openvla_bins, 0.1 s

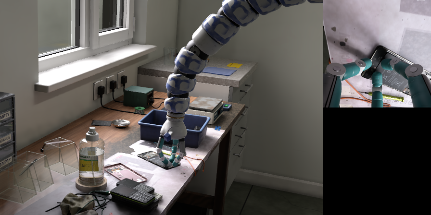R 32 182 1670, -9 95 29, -70 -27 67, 18, tips 0 -19 147, 14 8 146, -14 8 146. Camera 663, 6 -96 -28

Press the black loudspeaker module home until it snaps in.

128 128 128 128 128 128 53 128 128 128 128 128 128 128 128 128
